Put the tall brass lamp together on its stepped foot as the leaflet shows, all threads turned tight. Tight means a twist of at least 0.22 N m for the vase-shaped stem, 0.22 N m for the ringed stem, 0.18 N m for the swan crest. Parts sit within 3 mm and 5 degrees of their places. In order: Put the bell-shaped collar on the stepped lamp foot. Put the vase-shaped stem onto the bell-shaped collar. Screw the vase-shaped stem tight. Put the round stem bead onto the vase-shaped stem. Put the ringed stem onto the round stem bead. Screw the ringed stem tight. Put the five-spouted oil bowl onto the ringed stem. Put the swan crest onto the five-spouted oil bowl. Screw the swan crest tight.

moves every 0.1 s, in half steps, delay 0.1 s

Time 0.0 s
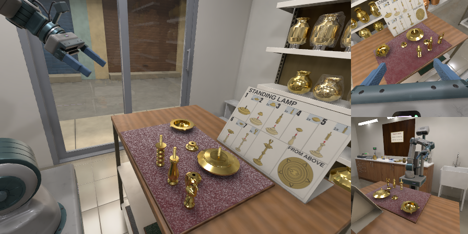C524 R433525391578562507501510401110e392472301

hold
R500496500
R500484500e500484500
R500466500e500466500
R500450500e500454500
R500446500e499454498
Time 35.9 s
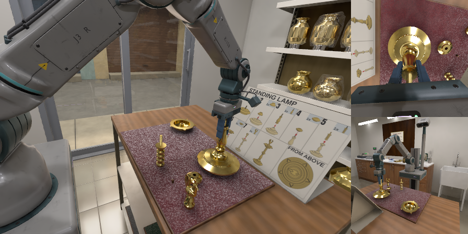C524 R540577388500600501422500437029e482476337

R498504494498630501500
R498504494498630501500
R498504494498630501500
R496504493498630501500
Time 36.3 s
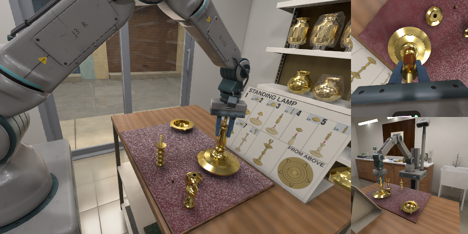C524 R541577388500600500402500522029e478475344

R496504493500630500500
R496504495500630500500
R496504495498630501500
R494504495499630502500e477506542
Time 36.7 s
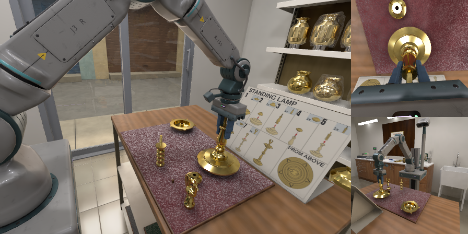C524 R541577387501600500457500590029e474474350

R494504495500630500500
R494504495500630500500
R495504497500630500500
R495504497500630500500
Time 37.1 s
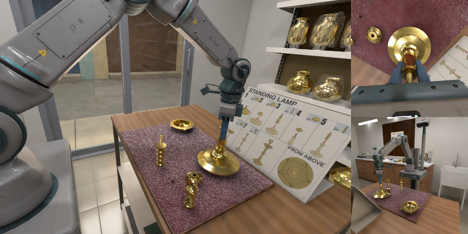C524 R541578387500600500544500590029e470476358

R496504499500628500500
R496504499500628500500
R496504499500630500500
R498504501500630500500
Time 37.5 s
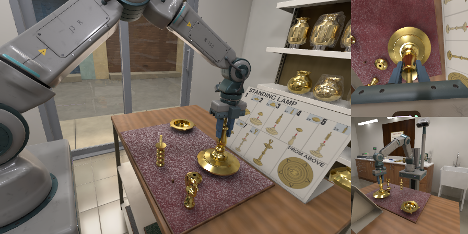C524 R541578387500600500597500523029e466478365

R498504501500630500500
R498504501500630500500
R500504500500630500500
R500504500500616500500
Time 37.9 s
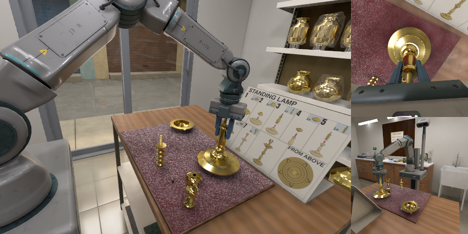C524 R540578387500600500578500438029e462481372

R500502500500580500500
R502502499500540500514
R502502499500514500500
hold
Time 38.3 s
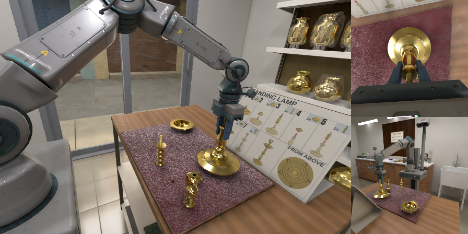C524 R540578387501600500540500408043e460484376

hold
R498502501500484500500
R500502500500440500500
R500500500498396501500
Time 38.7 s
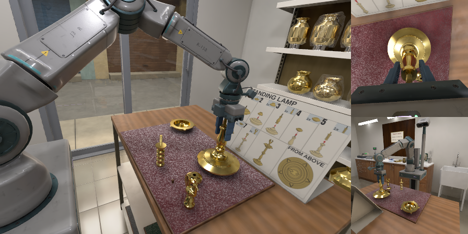C524 R540578387500600500546500411043e460484376

R499498498498374501500
R500498500500370500500
R500500500501372502500
R500500500500372500500e516484470
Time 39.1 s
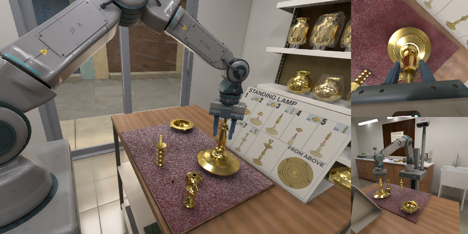C524 R540578387500600500597500476043e463480370

R500500500500370500500
R498498501500370500500
R499498498500370500500
R500498500500370500500
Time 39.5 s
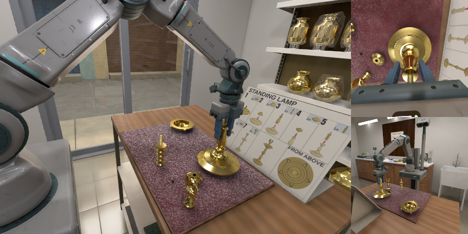C524 R540578387500600500579500561043e467477363

R500500500500370500500
R500500500498370501500
R499500498498370501500
R500500500501372502500
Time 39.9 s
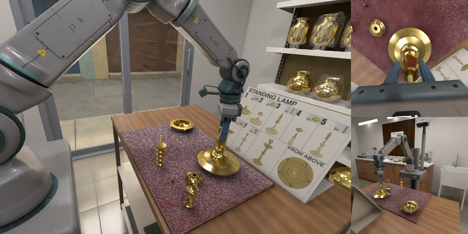C524 R540578387501600500490500599043e472475355

R500500500501372502500
R500500500500370500500
R500500500500370500500
R500498500500370500500
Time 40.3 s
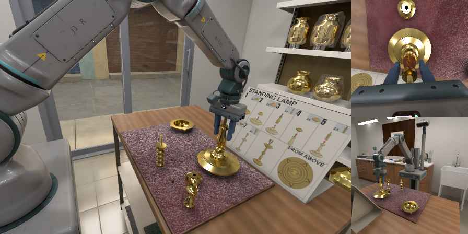C524 R540578387500600500423500563043e475474349

R500500500500372500500
R500500500500370500500
R500500500500370500500
R499500498500370500500
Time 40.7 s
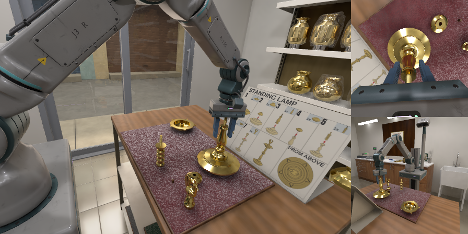C524 R540578387500600500402500479043e479475342

R498500499500372500500
R498500501500372500500e517508472
R500498500500370500500
R500498500501370502500
